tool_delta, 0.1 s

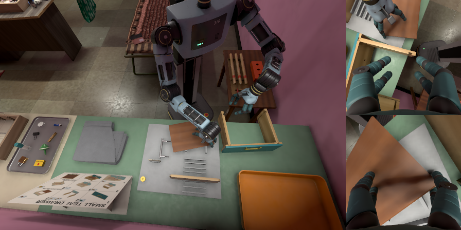R 137 910 326, -3 98 20, 81 14 -57, 112, tips 19 -66 131, 19 66 131, -19 67 131, -19 -66 131. L 301 746 435, -39 91 -12, -28 0 96, 50, tips 19 33 131, 19 -33 131, -19 -33 131, -19 33 131. Base. Camera 947, -5 88 47, 100 6 0

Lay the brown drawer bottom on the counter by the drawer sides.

R502497501501500499500t500500500i500499500m500499501r500501500 L500500500500500500501t500500501i500500500m500500500r500500501 B500500500
